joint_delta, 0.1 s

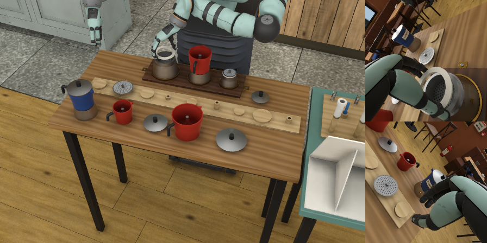R joints 34 98 -28 124 91 -58 49, 457 -337 971, 0 0 -100, 97 25 0, 24, tips 13 21 104, 18 57 105, 4 58 105. L joints 80 19 -73 114 68 -98 99, 375 -121 906, 1 0 -100, -77 64 -1, 74, tips 13 6 105, 18 -81 105, 3 -80 106. Torso joints 226. Base. Camera 1501 292 1788, -66 -20 -73, -28 96 -1

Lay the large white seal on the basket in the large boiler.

R500500500500500500500501t500500500i500500500m500500500 L497491482493479491503485t500497501i500502500m500502500 B500500500
